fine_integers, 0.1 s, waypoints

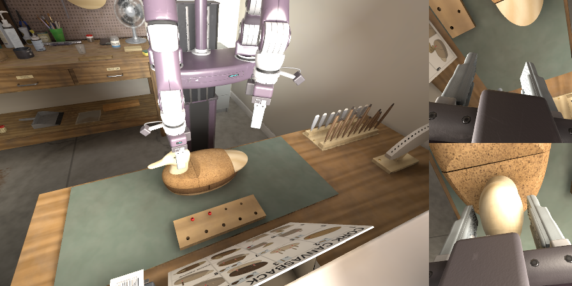R 378 -245 148, 2 0 -100, 100 -2 2, 66. L 454 -3 310, 0 1 -100, -80 60 0, 59. Base. Camera 869 -335 644, -69 32 -65, 39 92 4
37833,-24529,14818,22338,21930,208,6613,45359,-282,30978,-14072,28052,76,5937,0,0,0

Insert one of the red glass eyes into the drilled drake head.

37835,-24581,19350,22328,21933,197,6614,45317,-331,31013,-14195,28049,131,5937,43,20,1
